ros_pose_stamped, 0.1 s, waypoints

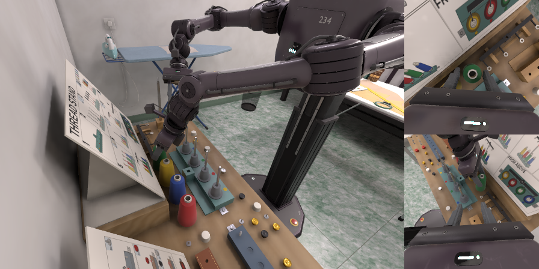R 513 -190 196, 31 59 -74, 89 -46 0, 43. L 629 -68 84, 30 -30 -91, -70 -71 0, 54. Base. Camera 766 429 539, -42 -69 -60, -88 48 7
right_pose: {position: {x: 0.5135, y: -0.1896, z: 0.1964}, orientation: {x: -0.797, y: -0.487, z: -0.306, w: 0.185}}
right_gripper: {position: 0.0433}
left_pose: {position: {x: 0.6292, y: -0.0679, z: 0.0845}, orientation: {x: 0.904, y: -0.369, z: 0.200, w: 0.082}}
left_gripper: {position: 0.0539}
base: {forward: 0.0000, left: 0.0000, turn_left: 0.000}

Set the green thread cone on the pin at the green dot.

right_pose: {position: {x: 0.5139, y: -0.1894, z: 0.1963}, orientation: {x: -0.796, y: -0.489, z: -0.304, w: 0.186}}
left_pose: {position: {x: 0.6301, y: -0.0686, z: 0.0836}, orientation: {x: 0.905, y: -0.365, z: 0.203, w: 0.081}}
left_gripper: {position: 0.0467}
base: {forward: 0.0003, left: 0.0002, turn_left: 0.000}
